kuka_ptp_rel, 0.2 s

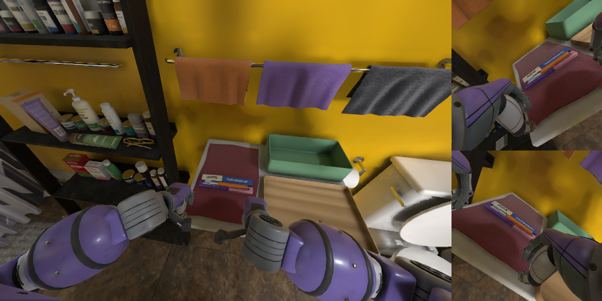R joints 61 30 -76 132 3 -102 79, 366 -27 43, 0 0 -100, 100 0 0, 25, tips 15 27 124, 24 66 125, 6 67 125, -10 41 66. L joints 29 49 -34 140 10 -83 56, 373 178 50, 0 0 -100, -100 -2 0, 25, tips 15 -27 124, 24 -67 125, 6 -67 125, -10 -40 67. Torso joints 411. Base. Head 9 45. Camera 174 13 534, 70 11 -70, 16 -99 0

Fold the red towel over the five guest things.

R: PTP_REL {A1 0.05, A2 0.01, A3 0.04, A4 0.10, A5 0.03, A6 -0.09, A7 -0.02}
R: GRIP(24.7)
L: PTP_REL {A1 0.61, A2 -0.38, A3 -0.37, A4 0.17, A5 0.20, A6 -0.28, A7 -0.50}
L: GRIP(24.6)
